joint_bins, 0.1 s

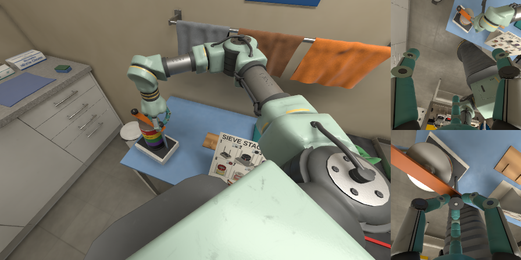R joints 93 29 -98 100 -120 100 6, 501 -118 1068, 0 0 -100, -83 -55 0, 25, tips 0 -21 146, 19 10 146, -17 9 146. L joints 146 -3 -133 33 -98 162 -133, 478 70 1532, 0 0 -100, 0 -100 0, 142, tips 0 82 147, 71 -41 147, -71 -41 147. Torso joints 503. Base. Head -32 52. Camera 91 -41 1531, 52 -33 -79, -53 -85 0

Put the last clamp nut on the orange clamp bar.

127 128 129 128 127 129 137 18 128 128 128 128 128 128 128 128 128 128 128 128 128 128 128 128 255 128 128 128 128 128 128 128 128 128 128 128 128 128 128 128
